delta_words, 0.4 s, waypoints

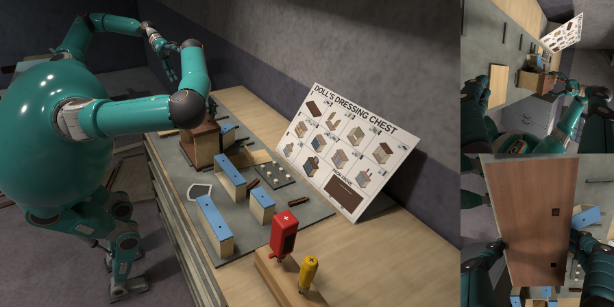R -119 513 900, 0 100 -1, 89 1 45, 94, tips 0 -58 146, 12 54 147, -12 54 147. L -229 438 1204, 60 48 -64, 31 -88 -37, 126, tips 0 84 140, 12 -83 141, -12 -83 142. Base. Camera 689, 0 60 80, 100 0 0

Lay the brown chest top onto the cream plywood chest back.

R down 2 open 11t500493500i500507500m500507500 L right 0t500500501i500500500m500500500 B500500500
